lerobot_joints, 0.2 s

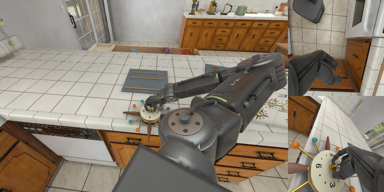R joints 73 121 -112 124 51 -20 35, 271 -494 68, 0 0 -100, 99 -15 0, 12, tips 1 22 104, 23 56 105, 6 37 59, -8 33 53, -18 34 48. L joints 11 97 -30 83 73 -62 -110, 381 714 170, 28 85 -44, 16 41 90, 21, tips 10 -18 104, 17 -47 105, 0 -56 107, -8 -34 51, -18 -31 46. Torso joints 849. Base. Head -62 43. Camera 90 -73 604, 35 -64 -68, -88 -47 0
{"right_j1.pos": 72.5, "right_j2.pos": 121.0, "right_j3.pos": -111.8, "right_j4.pos": 123.9, "right_j5.pos": 50.7, "right_j6.pos": -20.3, "right_j7.pos": 35.1, "right_grip.pos": 14, "right_thumb_x.pos": 1.3, "right_thumb_y.pos": 22.4, "right_thumb_z.pos": 104.5, "right_index_x.pos": 22.7, "right_index_y.pos": 55.7, "right_index_z.pos": 105.1, "right_middle_x.pos": 5.6, "right_middle_y.pos": 37.4, "right_middle_z.pos": 59.1, "right_ring_x.pos": -8.1, "right_ring_y.pos": 33.4, "right_ring_z.pos": 53.2, "right_little_x.pos": -17.8, "right_little_y.pos": 33.5, "right_little_z.pos": 48.4, "left_j1.pos": 11.1, "left_j2.pos": 97.4, "left_j3.pos": -29.9, "left_j4.pos": 82.7, "left_j5.pos": 73.0, "left_j6.pos": -61.8, "left_j7.pos": -110.1, "left_grip.pos": 26, "left_thumb_x.pos": 9.6, "left_thumb_y.pos": -18.2, "left_thumb_z.pos": 104.2, "left_index_x.pos": 17.3, "left_index_y.pos": -47.4, "left_index_z.pos": 105.0, "left_middle_x.pos": 0.0, "left_middle_y.pos": -55.6, "left_middle_z.pos": 107.2, "left_ring_x.pos": -8.2, "left_ring_y.pos": -33.6, "left_ring_z.pos": 51.3, "left_little_x.pos": -17.6, "left_little_y.pos": -31.4, "left_little_z.pos": 46.2, "t1.pos": 848.7, "forward.pos": 0.0, "left.pos": 0.0, "turn_left.pos": 0.0, "pan.pos": -61.8, "tilt.pos": 43.0}

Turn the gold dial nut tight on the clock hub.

{"right_j1.pos": 72.5, "right_j2.pos": 121.0, "right_j3.pos": -111.8, "right_j4.pos": 123.9, "right_j5.pos": 50.7, "right_j6.pos": -20.3, "right_j7.pos": 35.1, "right_grip.pos": 0, "right_thumb_x.pos": 1.3, "right_thumb_y.pos": 31.4, "right_thumb_z.pos": 104.5, "right_index_x.pos": 24.7, "right_index_y.pos": 46.7, "right_index_z.pos": 104.1, "right_middle_x.pos": 5.6, "right_middle_y.pos": 37.4, "right_middle_z.pos": 58.7, "right_ring_x.pos": -8.1, "right_ring_y.pos": 33.4, "right_ring_z.pos": 52.4, "right_little_x.pos": -17.5, "right_little_y.pos": 33.5, "right_little_z.pos": 48.1, "left_j1.pos": 11.1, "left_j2.pos": 97.4, "left_j3.pos": -29.9, "left_j4.pos": 82.7, "left_j5.pos": 73.0, "left_j6.pos": -61.8, "left_j7.pos": -110.1, "left_grip.pos": 26, "left_thumb_x.pos": 10.4, "left_thumb_y.pos": -18.4, "left_thumb_z.pos": 104.0, "left_index_x.pos": 17.3, "left_index_y.pos": -47.5, "left_index_z.pos": 105.0, "left_middle_x.pos": 0.0, "left_middle_y.pos": -55.8, "left_middle_z.pos": 107.3, "left_ring_x.pos": -8.3, "left_ring_y.pos": -33.8, "left_ring_z.pos": 51.7, "left_little_x.pos": -16.8, "left_little_y.pos": -32.2, "left_little_z.pos": 46.0, "t1.pos": 848.7, "forward.pos": 0.1, "left.pos": 0.1, "turn_left.pos": 0.0, "pan.pos": -61.7, "tilt.pos": 43.0}
